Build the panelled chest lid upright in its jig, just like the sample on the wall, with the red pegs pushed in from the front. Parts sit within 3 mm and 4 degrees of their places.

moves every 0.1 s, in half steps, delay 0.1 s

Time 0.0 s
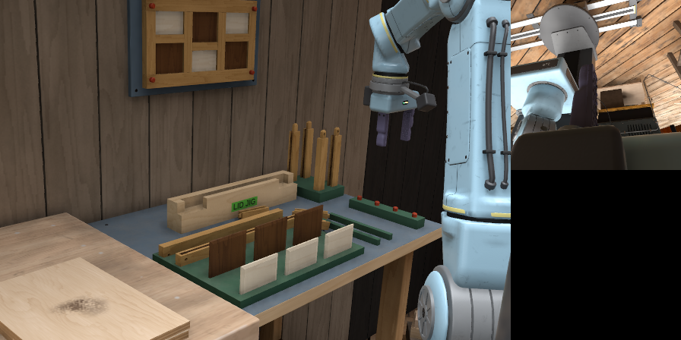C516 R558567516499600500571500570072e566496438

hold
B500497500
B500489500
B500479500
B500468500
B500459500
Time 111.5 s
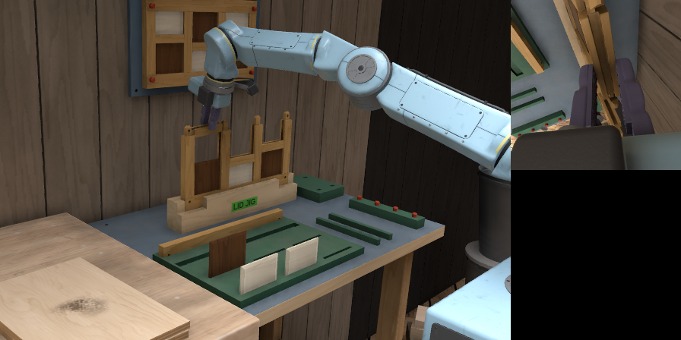C516 R474577583483595525431471567017e551538527

R500506500492500504500
R500506500495500503500
R500504500
hold
hold
hold
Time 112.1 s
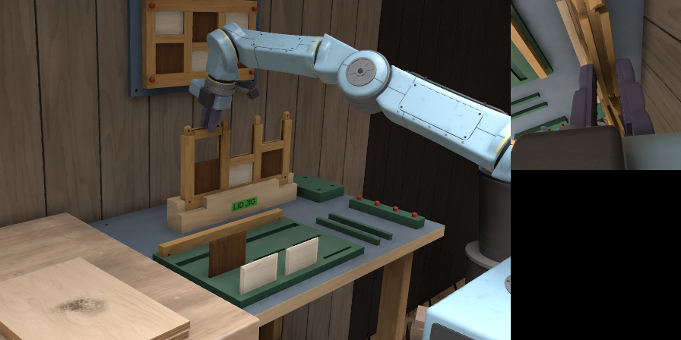C516 R474578583481596520432472568017e551540528

R506502496496500499500
R511506493492500498500
R507528498493500496500
R499552504
R494562504497500497500
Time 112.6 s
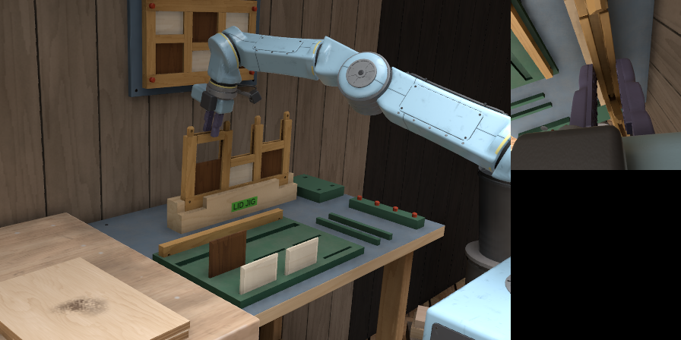C516 R475583582483597516431477569017e552541529

R499556504
R497542503
R497526501
R498512499
hold
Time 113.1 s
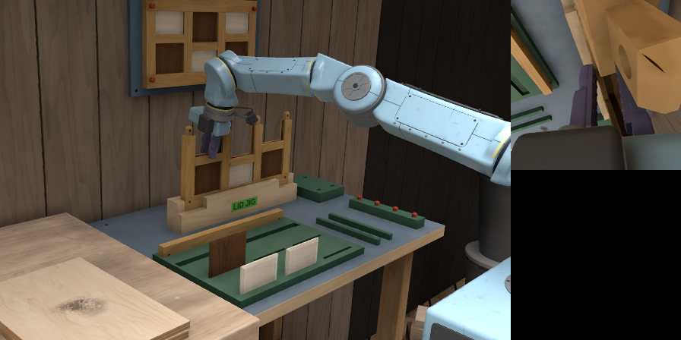C516 R475594583484598515431478569017e551547530

hold
R499500502498500499515
hold
hold
hold
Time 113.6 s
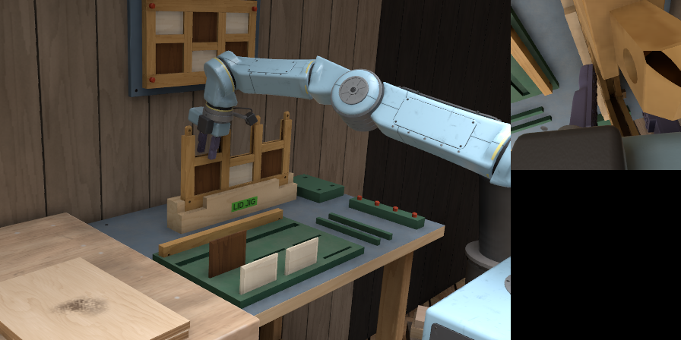C516 R474594583484598515431479569032e550549530

hold
hold
R510482489
R522464478e549414518
R533460469e560406517
R535474463e560414511
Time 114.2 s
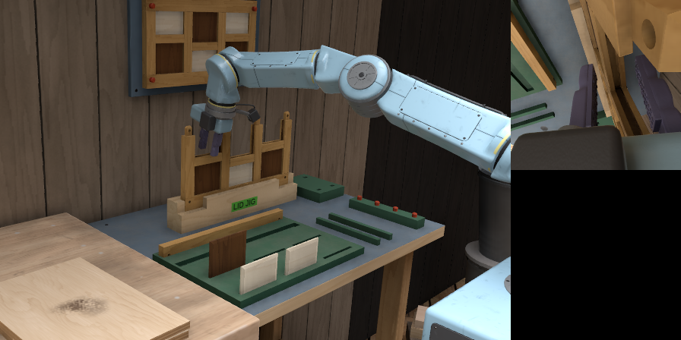C516 R477590581484598515431479570032e555539532

R538480460e556422503
R544480453e558422497
R554484442e561422492
R559490433e561424486
R564506426499500497500e556432482
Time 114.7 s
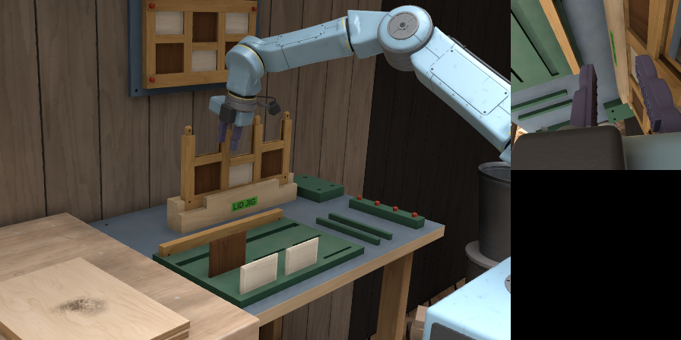C516 R489585568484598515431478569032e571517532

R561524421497500497496
R557540422497500497500
R555550421497500497495
R553554420495500496500
R552554422495500496500
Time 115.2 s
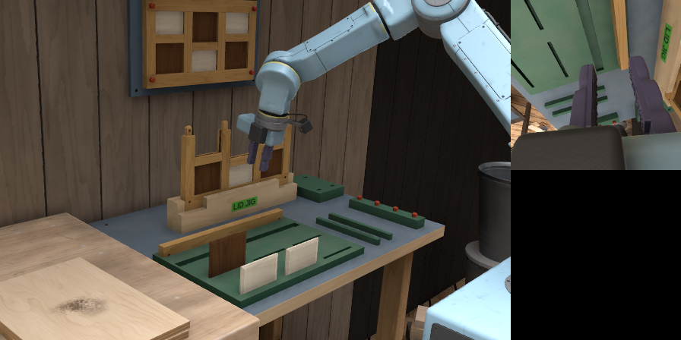C516 R505592547486598514431480570027e582502527

R552552422497500497500
R552550422497500497496
R552552422497500497500e492490480
R549550425497500497500
R540540439497500497500
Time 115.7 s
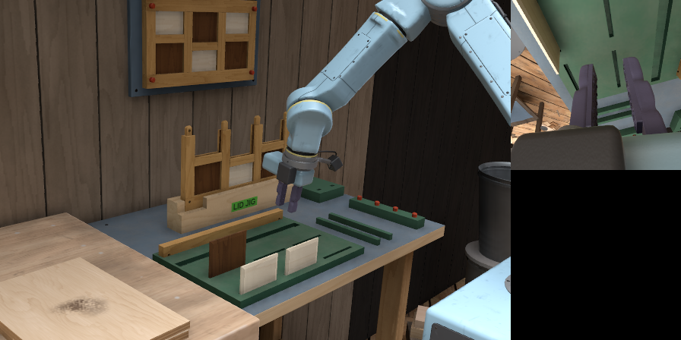C516 R520607526489599511431485571023e582497521

R529526457
R515514480
hold
hold
hold
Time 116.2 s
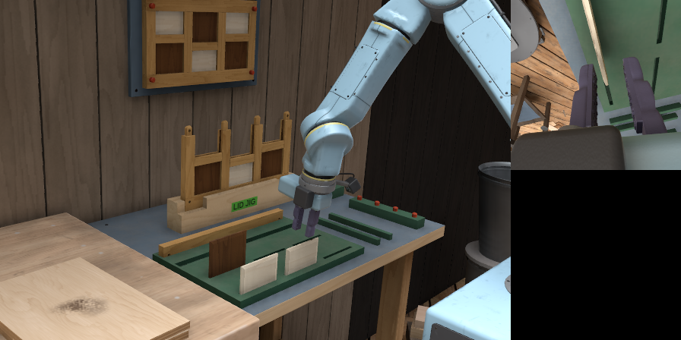C516 R527613516490599509431487571023e579496517

R499522502499500497495
R499542504499500497493
R496538505
R497520503
hold
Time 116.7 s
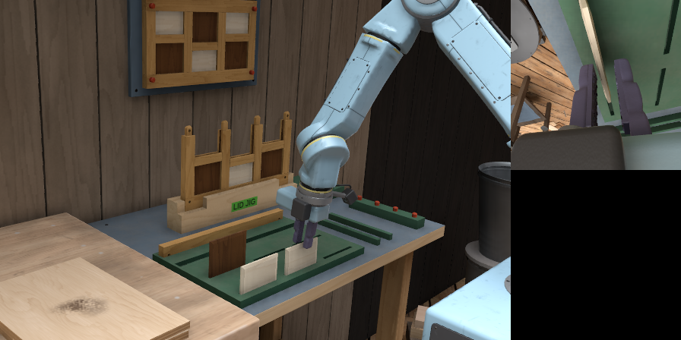C516 R526620517492599509431488571016e575500519

hold
R500500500502500501484
hold
hold
hold
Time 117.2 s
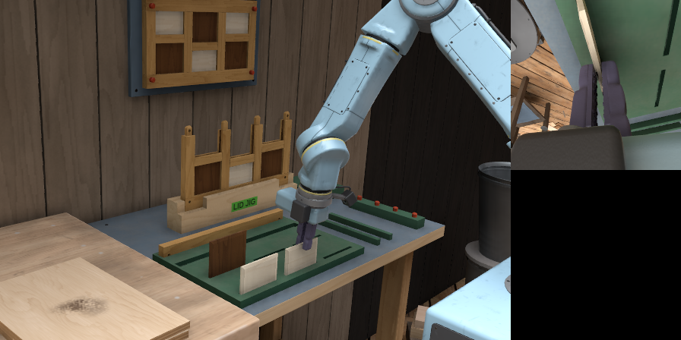C516 R526620517491599510431487571005e574501518

hold
hold
R499478502
R499456508
R497446537501500503500
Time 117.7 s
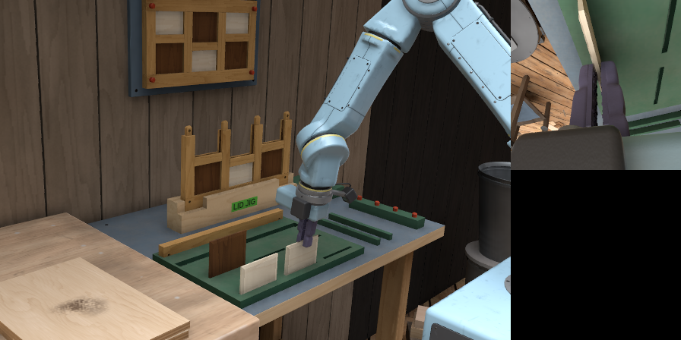C516 R526617517492599509430487571005e575500518

R496446566503500505500
R496446585503500505500
R495448589505500504500
R493448592505500504500
R495448593505500504500
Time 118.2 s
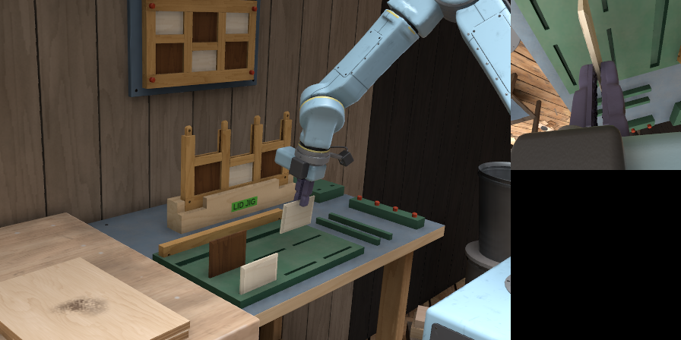C516 R525603537488598513431482570005e588496523

R496448591504500506500
R494450591504500506500e533508527
R496450591505500504500e529512528
R496450591505500504500
R496448591505500504500
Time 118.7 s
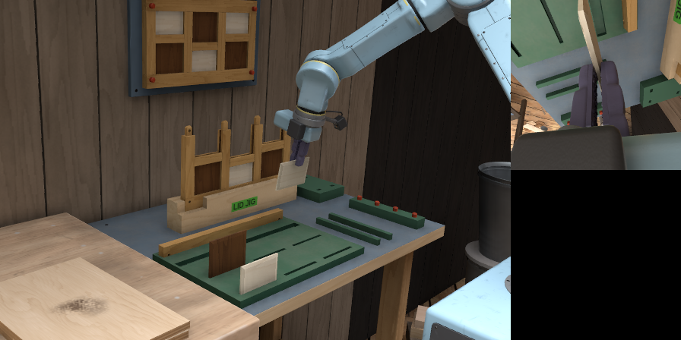C516 R523588562484597517432477569005e598497530

R495450589505500504500
R494448591504500506500
R494450591504500506500
R496450591505502504500
R496450591505502504500
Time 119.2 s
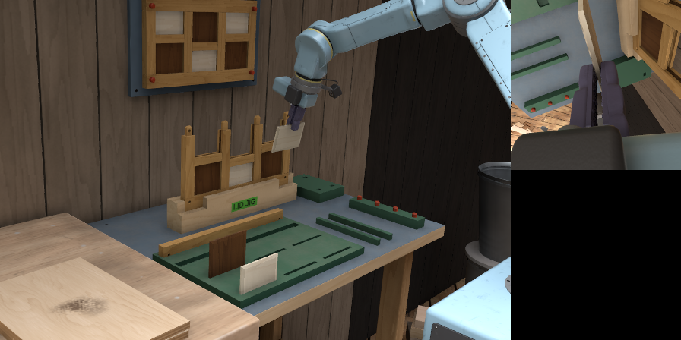C516 R522574587479596520433471568005e600502536

R494448591507500504500
R495450589507500504500
R491460579505500504500
R489470568503500503500
R485478560503500503500
